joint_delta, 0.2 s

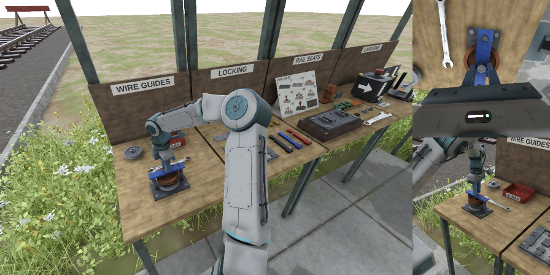R joints 41 43 59 101 -43 61 -66, 571 0 927, 1 -1 -100, -99 -17 -1, 27. Torso joints 478. Base. Camera 1 108 1504, 70 -38 -60, -48 -88 0

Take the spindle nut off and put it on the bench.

R463461431500561469745500 B500500500
